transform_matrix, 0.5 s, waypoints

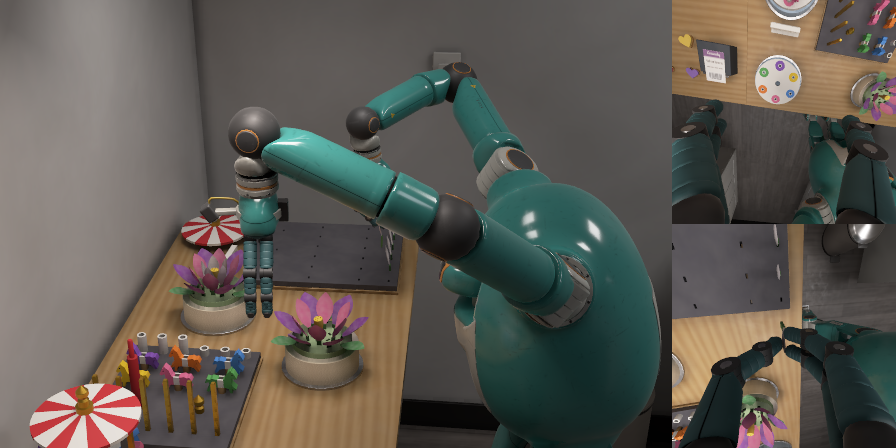R 302 -325 195, -15 0 -99, -98 10 15, 0, tips 0 -9 145, 12 8 147, -12 8 147. L 488 374 441, 0 1 -100, 0 -100 -1, 126, tips 0 75 145, 12 -74 147, -12 -74 147. Base. Camera 344 1600 1148, 2 -89 -45, -100 -2 -2
right matrix: -0.101 -0.983 -0.151 0.302 -0.995 0.102 0.001 -0.325 0.015 0.150 -0.989 0.195; gripper: 0.000; thumb: 0.000 -0.009 0.145; index: 0.012 0.008 0.147; middle: -0.012 0.008 0.147
left matrix: 1.000 -0.001 -0.004 0.488 0.000 -1.000 0.010 0.374 -0.004 -0.010 -1.000 0.441; gripper: 0.126; thumb: 0.000 0.075 0.145; index: 0.012 -0.074 0.147; middle: -0.012 -0.074 0.147
base: 0.000 0.000 0.000

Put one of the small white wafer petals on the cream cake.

right matrix: -0.116 -0.975 -0.189 0.383 -0.988 0.132 -0.075 -0.167 0.098 0.178 -0.979 0.216; thumb: 0.000 -0.005 0.143; index: 0.012 0.003 0.145; middle: -0.012 0.005 0.146
left matrix: 1.000 -0.001 -0.004 0.489 -0.001 -1.000 0.009 0.375 -0.004 -0.009 -1.000 0.440
